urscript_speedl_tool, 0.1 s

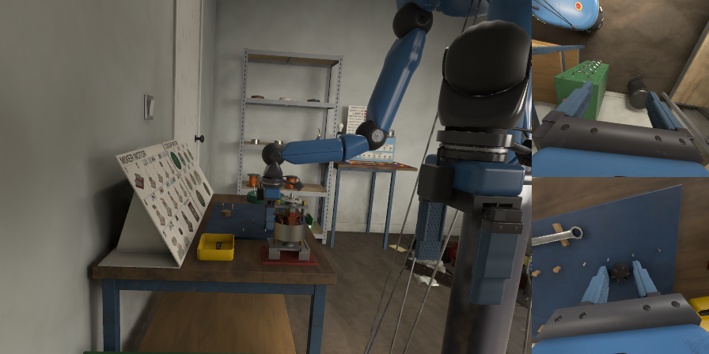R 31 325 1049, 0 100 0, 4 0 -100, 44. L 219 149 355, 0 100 0, 7 0 -100, 94. Base. Camera 350, 1 16 99, 100 -6 0

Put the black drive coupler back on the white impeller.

speedl(in_tool([0.001, 0.000, 0.003, 0.00, 0.00, 0.00]), a=5) # right
rq_move(201) # right
speedl(in_tool([0.000, 0.000, 0.000, 0.00, 0.00, 0.00]), a=5) # left
rq_move(0) # left
set_base([0.000, 0.000, 0.00])
